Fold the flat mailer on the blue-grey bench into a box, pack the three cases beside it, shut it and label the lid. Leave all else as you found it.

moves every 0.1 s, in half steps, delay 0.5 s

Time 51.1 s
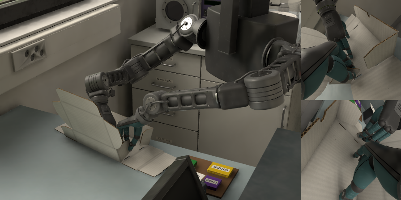C526 R453714599473594480561501421070t512491622i517608623m506544574r490540566e481687707 L478708578487598482580500440000t514461624i521448625m505448625r488449622e579632530

L514530501t508483493i499509496m499501499
L514538501t507484494m500501500
Rt508501501 L514542501t505485495i499509497m500501500r500505497
L512540499t503487495
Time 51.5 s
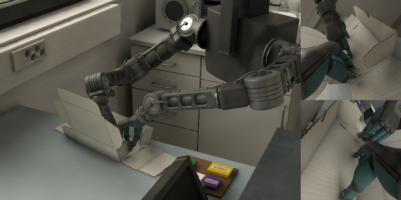C526 R453714599473594480562501421070t512491622i516608623m506544574r490540566e481687707 L478708578486598483580501440000t514461624i521448625m505448625r488449622e579632530

L512538497
L514540499t501488495i499509496r501503498
Rt509502501i507495502 L516546499t497487495m500503498r500500501
L518550497i499506497r500499501
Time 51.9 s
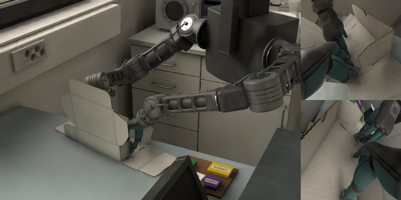C526 R453714600472594480562502421070t511491622i515608622m506544574r490540566e481687707 L478712579487598483580501440000t519460624i521447626m504447625r488449621e579634531

L520550497t498485495
Lr500501500
Lr500501500
hold
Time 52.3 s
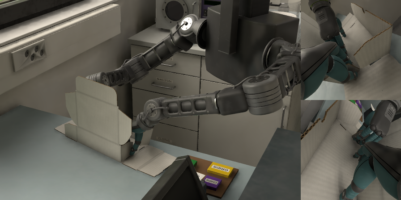C526 R453714599473594480562502421070t512491623i515608623m506544574r490540566e481687707 L478714579485598484580502441000t519463624i521450625m504448624r488450620e579636531

hold
hold
hold
L518546497
L518544497
hold
Ri506496502
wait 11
Rt508501501
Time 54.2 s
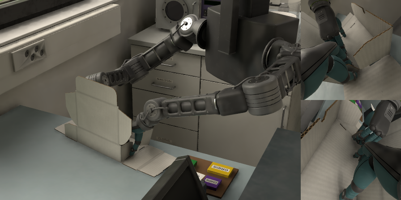C526 R453714599473594480562501421070t512491623i515608623m506544574r490540566e481687707 L478714579486598484581502441000t518463624i520450624m504449624r488450621e578636531

Ri507495502
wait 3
Rt507501500
hold
hold
R507512516i506495502
R501472522512502499500i506495502
R480458539518506493500t503499500
R455464555523512487500t498497500i500502499
R442482563527516480500t497497500i496506498
R438492568527520478500i495506497
R434496568521522481500t499499500i496505498
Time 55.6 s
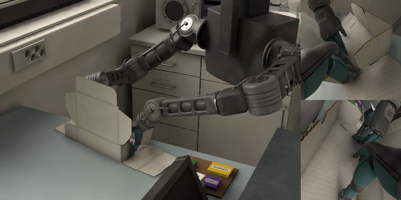C526 R452710602474595485561504421065t518492623i521600626m506544574r490540566e480686707 L478714579485598484581503441000t518462624i520449624m504449624r488450621e578636531

R432500564515524487500
R429504562510526491500
R427506560506530496500
R427506558502532500500
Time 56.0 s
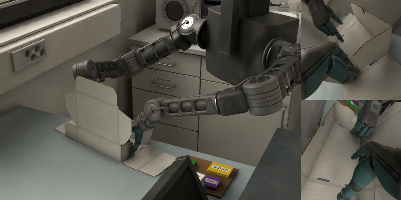C526 R441706615485599503553511416070t516488623i517603625m506544574r490540566e475679706 L478714579485598484581503441000t518462624i520449624m504449624r488450621e578636531

R429506550500532500500
R431508520500534500500
R437510482502534502500
R456512458502526502500
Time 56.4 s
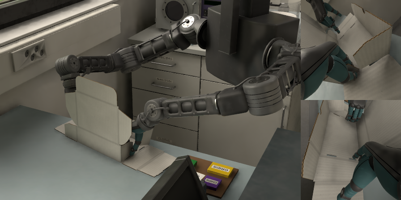C526 R425706628495599513537514408072t516488623i515605624m506544574r490540566e473674709 L478714579485598484581503441000t518462624i520449624m504449624r488450621e578636531

R474510457500518502500
R490506473500510502500
R501504490
R506504502500500500500
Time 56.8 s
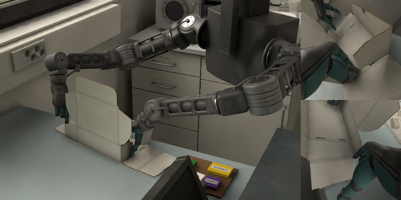C526 R409707633498599514513514402072t516488623i515605624m506544574r490540566e471671706 L478714579485598484581503441000t518462624i520449624m504449624r488450621e579636531

hold
hold
R518502493
R531502482500500498500
